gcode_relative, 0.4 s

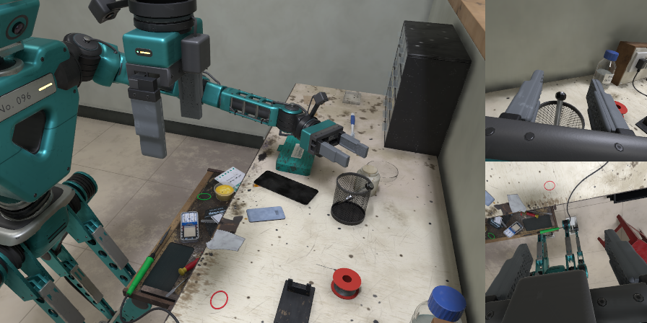R 492 -149 396, 0 0 -100, 0 -100 0, 94. L 720 248 163, 82 -57 -2, -57 -82 0, 56. Camera 700 -532 627, -25 80 -55, 95 31 2

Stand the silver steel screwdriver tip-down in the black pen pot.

T1 G91 G1 X0.0 Y0.1 Z0.0
T2 G91 G1 X-20.7 Y14.8 Z35.6 A0.0 B0.1 C0.2 S94.0
